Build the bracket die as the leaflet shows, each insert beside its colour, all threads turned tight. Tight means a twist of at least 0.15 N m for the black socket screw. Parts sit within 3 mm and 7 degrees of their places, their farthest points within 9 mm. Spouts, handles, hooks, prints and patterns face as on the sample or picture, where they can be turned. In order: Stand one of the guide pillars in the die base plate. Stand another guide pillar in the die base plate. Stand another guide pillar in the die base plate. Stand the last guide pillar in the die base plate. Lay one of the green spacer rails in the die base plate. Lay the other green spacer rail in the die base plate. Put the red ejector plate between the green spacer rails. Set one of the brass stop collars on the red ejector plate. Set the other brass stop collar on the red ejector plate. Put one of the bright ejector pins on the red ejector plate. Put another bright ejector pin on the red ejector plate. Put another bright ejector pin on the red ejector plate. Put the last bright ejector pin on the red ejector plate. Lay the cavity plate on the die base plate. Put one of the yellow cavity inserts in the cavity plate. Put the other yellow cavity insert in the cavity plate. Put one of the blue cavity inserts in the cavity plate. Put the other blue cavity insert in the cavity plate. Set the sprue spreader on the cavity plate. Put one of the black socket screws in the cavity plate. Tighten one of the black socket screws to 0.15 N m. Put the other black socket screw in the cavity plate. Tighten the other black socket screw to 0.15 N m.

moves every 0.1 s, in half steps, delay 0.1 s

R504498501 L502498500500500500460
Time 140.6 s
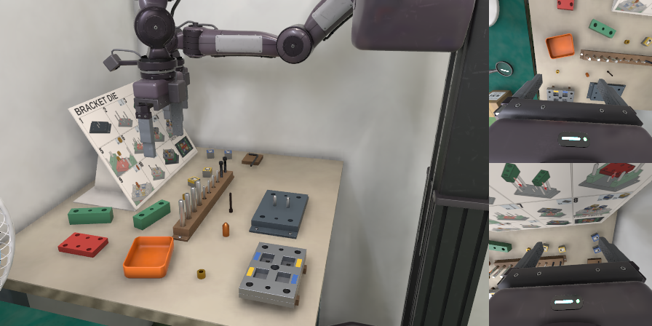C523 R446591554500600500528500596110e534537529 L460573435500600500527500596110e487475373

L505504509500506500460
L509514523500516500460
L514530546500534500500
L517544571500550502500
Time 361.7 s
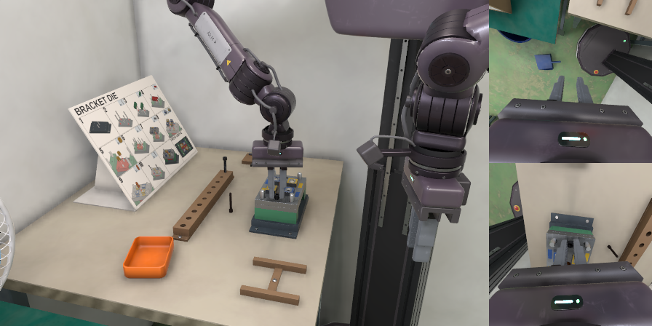C523 R516615462500600500401500516012e467508514 L561592374500600500513500599024e609485331

R504502502502596500500
R504502502502596500500e502504502
R504502502500590498500
R504502502500556498500
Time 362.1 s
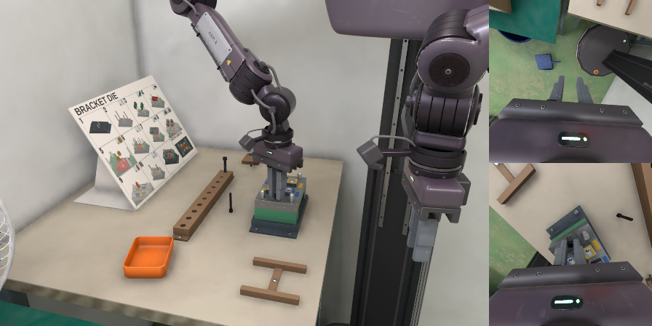C523 R516615462500600500436500577012e469508515 L561592374500600500513500599024e609485331

R504502502500520500500
hold
hold
R502500500
hold
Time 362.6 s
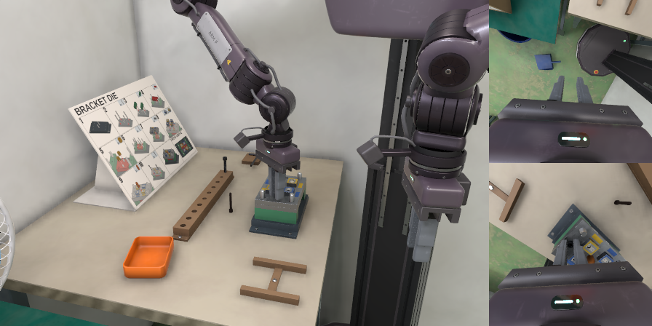C523 R516615462501600500450501587012e469508516 L561592374500600500513500599024e609485331

hold
hold
R504500502500498500510
R504500502500490500505
R504498502500450500500
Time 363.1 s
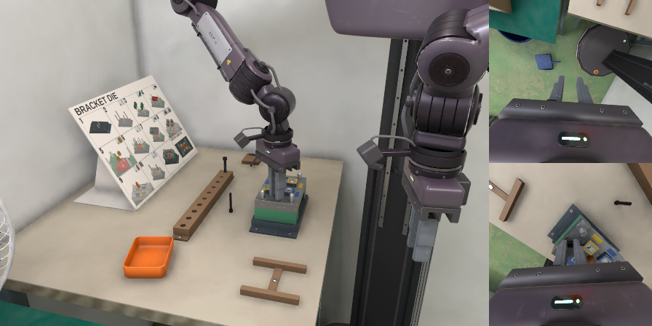C523 R516615462501600500449501586012e469508516 L561592374500600500513500599024e609485331

R504496502500408502500
R504494502500390502500
R502496500500388500500
R502500500500386500500
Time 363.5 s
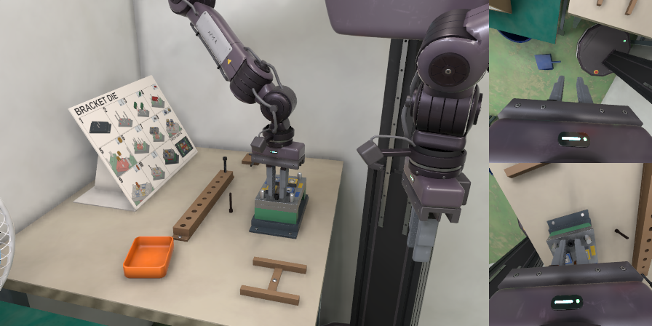C523 R516615462500600500406500535017e468508515 L561592374500600500513500599024e609485331

R502500500500386502500
R502500502500388502500e488498484
R502500502500388500500
R500500500500386500500
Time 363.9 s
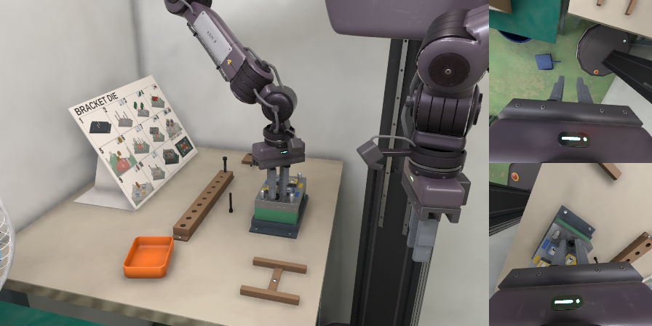C523 R516615462499600500413500451017e466508512 L561592374500600500513500599024e609485331

R502500502500386500500
R502498500498388500500
R502498500498388500500
R502500502500388500500
